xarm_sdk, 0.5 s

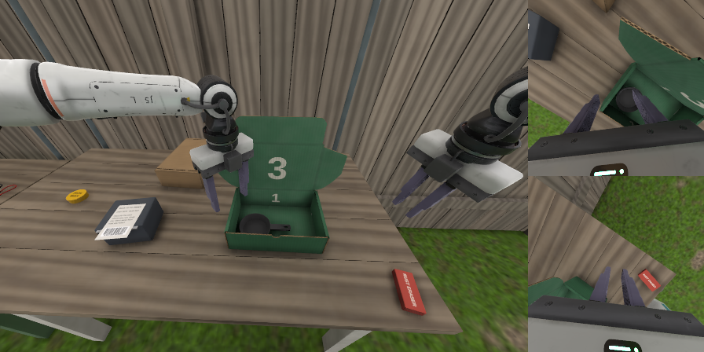R 440 -327 162, 18 0 -98, -90 -41 -16, 26. L 489 99 129, 3 3 -100, 67 -74 0, 78. Base. Camera 156 2 473, 78 1 -62, 2 -100 0
right.set_servo_cartesian([439.7, -326.6, 161.9, -170.7, -4.2, -66.4])
right.set_gripper_position(174)
left.set_servo_cartesian([488.8, 98.6, 129.4, -179.7, -2.3, 42.2])
left.set_gripper_position(518)
base.move(0.0, 0.0, 0.0)

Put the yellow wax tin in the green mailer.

right.set_servo_cartesian([439.8, -326.8, 162.1, -170.7, -4.2, -66.5])
left.set_servo_cartesian([517.4, 246.2, 136.1, -179.3, -10.6, 43.8])
